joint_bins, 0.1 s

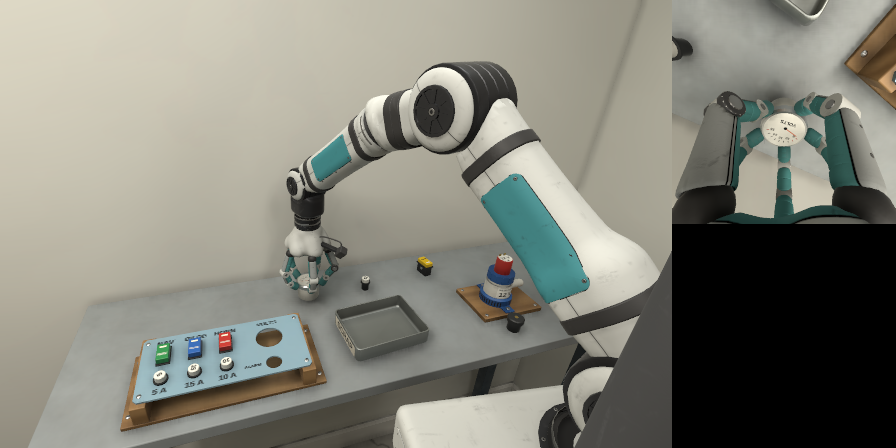R joints -28 43 83 0 54 -51, 612 290 53, 0 0 -100, 20 98 0, 52, tips 0 -33 146, 32 -10 146, 20 27 146, -20 28 146, -32 -11 145. Torso joints 665. Base. Camera -136 349 590, 88 -15 -46, -15 -99 2

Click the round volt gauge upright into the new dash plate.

125 112 146 128 113 133 59 128 128 128 128 128 128 128 128 128 128 128 128 128 128 128 128 128 128 128
